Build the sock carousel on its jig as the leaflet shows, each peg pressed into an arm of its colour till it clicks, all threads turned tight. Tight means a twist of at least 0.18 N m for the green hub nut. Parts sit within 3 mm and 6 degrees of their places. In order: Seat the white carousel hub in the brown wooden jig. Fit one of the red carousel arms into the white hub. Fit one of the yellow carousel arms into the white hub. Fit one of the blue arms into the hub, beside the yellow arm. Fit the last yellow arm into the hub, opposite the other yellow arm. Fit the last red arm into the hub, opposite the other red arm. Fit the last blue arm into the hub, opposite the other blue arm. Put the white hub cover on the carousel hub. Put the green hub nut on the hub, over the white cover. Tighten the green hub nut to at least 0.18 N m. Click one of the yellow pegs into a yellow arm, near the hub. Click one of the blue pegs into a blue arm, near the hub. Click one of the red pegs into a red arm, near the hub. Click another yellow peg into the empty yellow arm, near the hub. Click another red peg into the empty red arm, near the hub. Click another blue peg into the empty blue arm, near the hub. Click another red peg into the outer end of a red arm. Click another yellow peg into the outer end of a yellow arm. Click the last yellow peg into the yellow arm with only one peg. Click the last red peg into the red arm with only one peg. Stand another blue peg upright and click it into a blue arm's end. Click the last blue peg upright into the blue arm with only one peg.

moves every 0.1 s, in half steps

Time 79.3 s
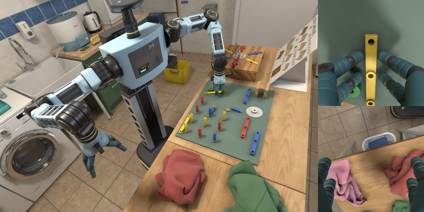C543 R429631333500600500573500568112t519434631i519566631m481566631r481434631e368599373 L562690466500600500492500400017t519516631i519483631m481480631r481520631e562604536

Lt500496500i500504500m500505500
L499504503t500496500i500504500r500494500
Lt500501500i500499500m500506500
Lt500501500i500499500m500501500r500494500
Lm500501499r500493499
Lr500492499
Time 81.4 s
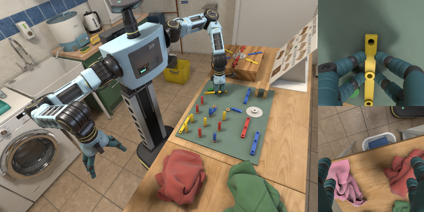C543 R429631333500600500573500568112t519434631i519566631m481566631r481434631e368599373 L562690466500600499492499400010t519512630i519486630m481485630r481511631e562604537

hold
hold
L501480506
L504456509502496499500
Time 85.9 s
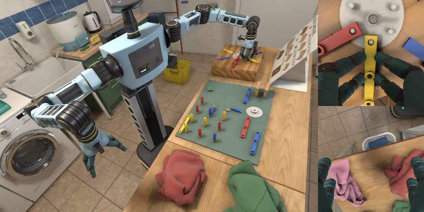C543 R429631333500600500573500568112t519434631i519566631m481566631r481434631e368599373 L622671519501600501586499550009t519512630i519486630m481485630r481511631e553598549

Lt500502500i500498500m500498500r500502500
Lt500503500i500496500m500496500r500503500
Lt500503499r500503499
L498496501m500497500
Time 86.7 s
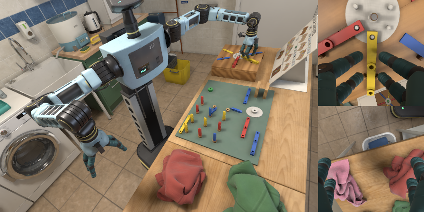C543 R429631333500600500573500568112t519434631i519566631m481566631r481434631e368599373 L622664517501600501588498548021t519519630i519481631m481480630r481519631e553598550

L473464427501530502500
L463482396501542502500
L453498370501550502500
L448508359498554501500
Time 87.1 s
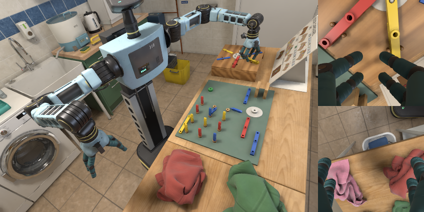C543 R429631333500600500573500568112t519434631i519566631m481566631r481434631e368599373 L616661499501600502597499526023t519520631i519480631m481480631r481520631e555598547

L447512355498558501500
L447514355498558501500
Re500502500 L446514353498558501500e545504431
L446514353499558503500e548502418
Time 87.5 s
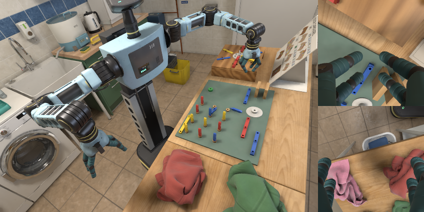C543 R429631333500600500573500568112t519434631i519566631m481566631r481434631e368599373 L606664474501600501600499491023t519520631i519480631m481480631r481520631e562599538

L446512353498558501500
L448514357498558501500
L451522369498552501500
L456530386498546501500
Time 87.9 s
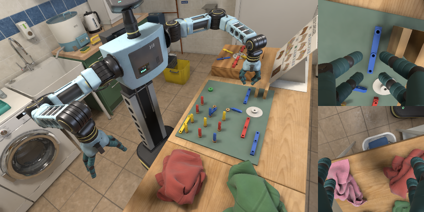C543 R429631333500600500573500568112t519434631i519566631m481566631r481434631e368599373 L598667450500600501591500459023t519520631i519480631m481480631r481520631e569600522

L469540422498532501500
L482542456497520499500
L493532484
L498516495
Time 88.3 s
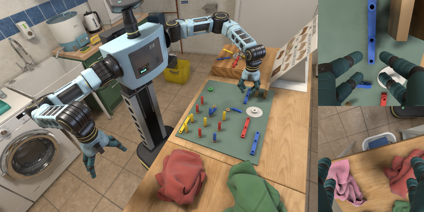C543 R429631333500600500573500568112t519434631i519566631m481566631r481434631e368599373 L595673441500600501586500449023t519520631i519480631m481480631r481520631e571602513

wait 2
L499500503
hold
L499504503
L500512500
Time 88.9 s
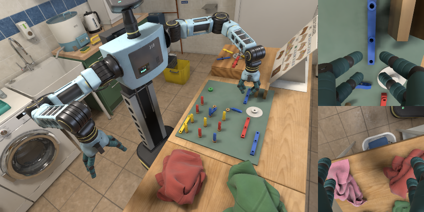C543 R429631333500600500573500568112t519434631i519566631m481566631r481434631e368599373 L595674441501600500586500449023t519520631i519480631m481480631r481520631e571603513

L499520498
L499522498
L499518498
L498510501
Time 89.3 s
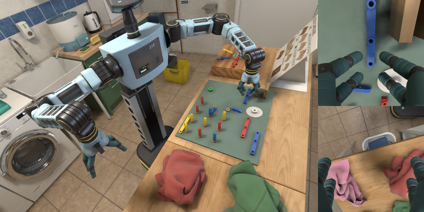C543 R429631333500600500573500568112t519434631i519566631m481566631r481434631e368599373 L595677441501600500586500449023t519520631i519480631m481480631r481520631e571604511

hold
hold
hold
L499512503
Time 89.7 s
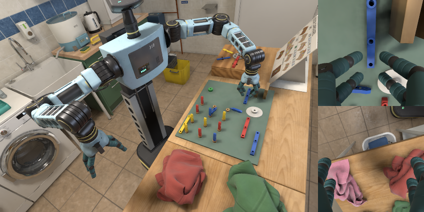C543 R429631333500600500573500568112t519434631i519566631m481566631r481434631e368599373 L595678441501600500586499449023t519520631i519480631m481480631r481520631e571604511

L501526502
L501546502
L501556502
L499554503
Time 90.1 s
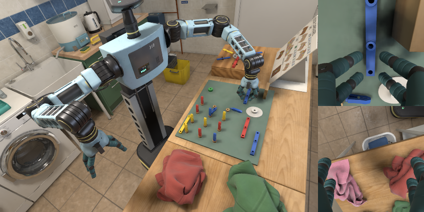C543 R429631333500600500573500568112t519434631i519566631m481566631r481434631e368599373 L595686441500600500586500449023t519520631i519480631m481480631r481520631e571606510

L499542503
L499524503
hold
hold
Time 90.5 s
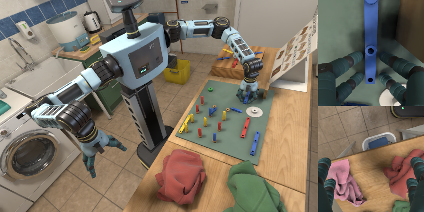C543 R429631333500600500573500568112t519434631i519566631m481566631r481434631e368599373 L595690441501600500586500449023t519520631i519480631m481481631r481520631e571608509

Lm500499500
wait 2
Lt500495500i500505500m500504500r500495500
hold
Lt500495500r500495500
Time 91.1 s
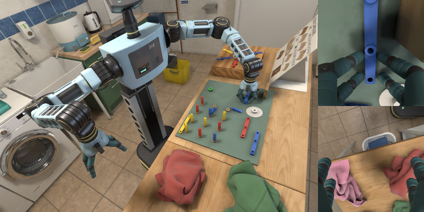C543 R429631333500600500573500568112t519434631i519566631m481566631r481434631e368599373 L595690441501600500586499449015t519515631i519484631m481482631r481518631e571608509

Lt500495500i500505500m500505500r500494500
L497504503t500495500i500502500m500505500
Lt500501500i500500499m500505500r500494499
Lm500499500r500493499
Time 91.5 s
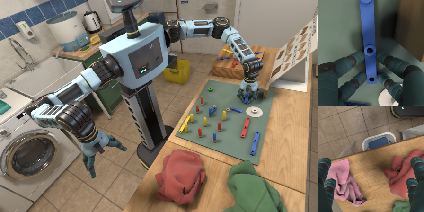C543 R429631333500600500573500568112t519434631i519566631m481566631r481434631e368599373 L595690440501600499586499449014t519514632i519484631m481486631r481517632e571608509

hold
Lm500498500r500493499
Li500499501r500492499
Lt500499500
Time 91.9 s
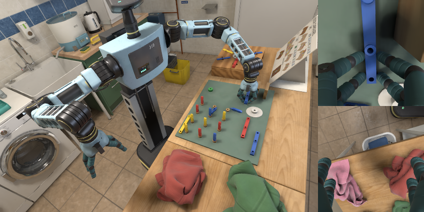C543 R429631333500600500573500568112t519434631i519566631m481566631r481434631e368599373 L595690440501600499586498449016t519515631i519483631m481485631r481517632e571608509

Lr500492499
Lr500491499
hold
Lr500490498
Lr500489498
hold
Lr500489498
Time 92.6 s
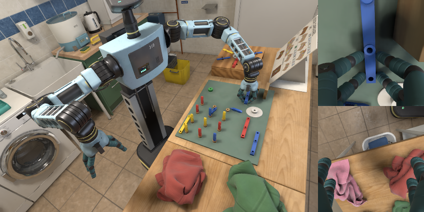C543 R429631333500600500573500568112t519434631i519566631m481566631r481434631e368599373 L595689440502600499586498449016t519514631i519482632m481484631r481516634e571608509

Lt500496499i500507498m500507498r500487495
Lt500486494i500522491m500521491r500473487
Lt500478489i500533482m500532482r500462476
Lt500477486i500535478m500534477r500460472
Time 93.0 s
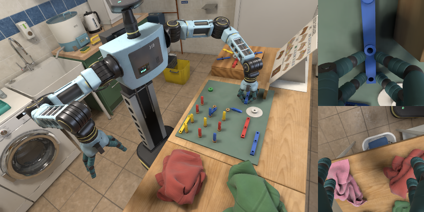C543 R429631333500600500573500568112t519434631i519566631m481566631r481434631e368599373 L595690440501600499586498449010t519512630i519486631m481487631r481513632e571608509

Lt500477487m500534478r500460473
Lt500478488r500461474
hold
hold
L495482504
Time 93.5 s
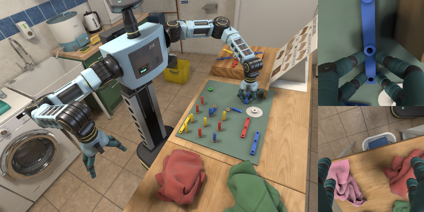C543 R429631333500600500573500568112t519434631i519566631m481566631r481434631e368599373 L595690440501600499586498449009t519511630i519486631m481487631r481513632e571608509

L495458504e502478505
L499422503
L501400506501502502500
L506392523501508502500
